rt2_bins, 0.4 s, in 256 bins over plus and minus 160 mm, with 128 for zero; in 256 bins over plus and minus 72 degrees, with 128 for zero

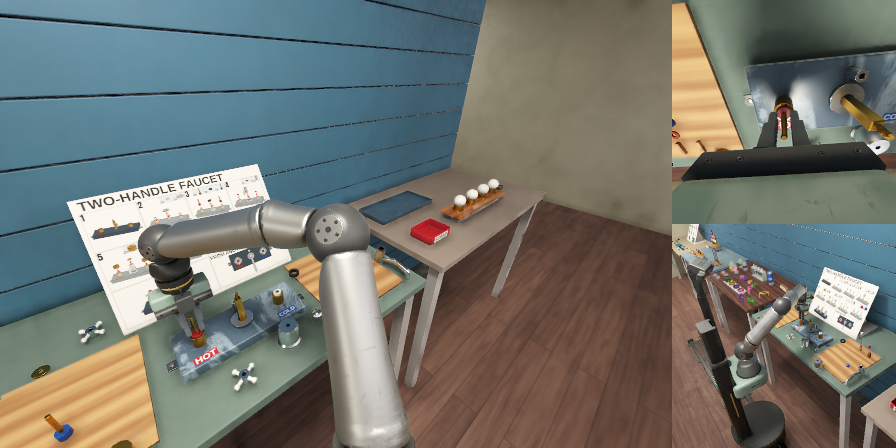R 538 93 84, -9 0 -100, 1 -100 0, 17. Base. Camera 4 94 595, 68 -54 -49, -62 -79 0

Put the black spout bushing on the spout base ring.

0 132 115 182 128 128 128 215 128 128 128
